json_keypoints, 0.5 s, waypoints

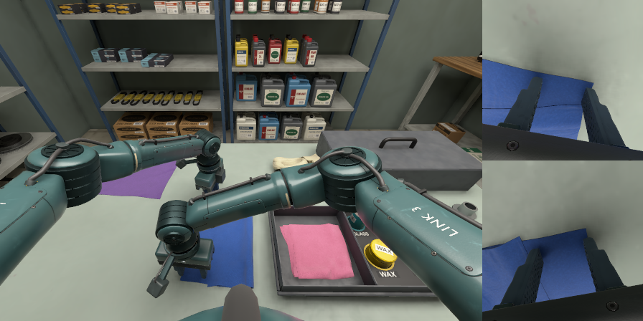R 327 118 18, 0 1 -100, 10 99 1, 46. L 572 95 18, 0 1 -100, 96 -29 0, 45. Base. Head 0 40. Camera 114 0 547, 77 0 -64, 0 -100 0
{"right": {"points": [326.7, 117.0, 138.1, 323.1, 84.9, 17.9, 330.0, 150.6, 18.3]}, "left": {"points": [571.4, 94.3, 137.6, 603.0, 86.1, 17.7, 540.7, 104.8, 17.6]}, "base": [0.0, 0.0, 0.000], "head": [0.000, 0.697]}

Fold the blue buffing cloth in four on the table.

{"right": {"points": [326.7, 116.6, 130.7, 323.3, 84.9, 10.3, 330.2, 150.6, 11.0]}, "left": {"points": [571.6, 94.7, 130.7, 603.3, 86.5, 10.7, 541.0, 105.2, 10.6]}, "head": [0.000, 0.698]}
